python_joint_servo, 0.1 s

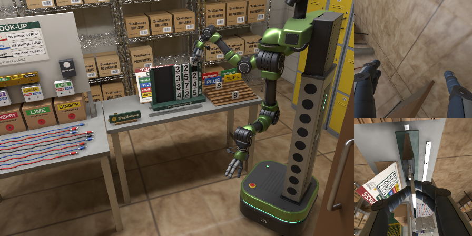R joints -17 54 84 -14 -95 -128, 745 -3 1074, 19 38 -90, -84 54 5, 1, tips 0 -10 145, 12 8 147, -12 9 147. L joints 90 -17 121 0 -107 -1, 86 562 693, 1 59 -81, -2 -81 -59, 126, tips 0 75 145, 12 -74 147, -12 -74 147. Torso joints 501. Base. Camera -478 1674 1760, 56 -66 -49, -78 -62 -6
right.servo_j([-0.293, 0.940, 1.462, -0.252, -1.666, -2.231])
right.gripper.move(0.001)
right.move_thumb(0.000, -0.010, 0.145)
right.move_index(0.012, 0.008, 0.147)
right.move_middle(-0.012, 0.009, 0.147)
left.servo_j([1.564, -0.301, 2.105, 0.004, -1.873, -0.014])
left.gripper.move(0.126)
left.move_thumb(0.000, 0.075, 0.145)
left.move_index(0.012, -0.074, 0.147)
left.move_middle(-0.012, -0.074, 0.147)
torso.move(0.501)
base.move(0.000, 0.000, 0.000)

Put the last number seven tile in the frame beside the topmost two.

right.servo_j([-0.294, 0.930, 1.466, -0.253, -1.660, -2.229])
right.gripper.move(0.000)
right.move_thumb(0.000, -0.001, 0.142)
right.move_index(0.012, -0.001, 0.143)
right.move_middle(-0.012, 0.002, 0.144)
left.servo_j([1.564, -0.301, 2.105, 0.003, -1.872, -0.014])
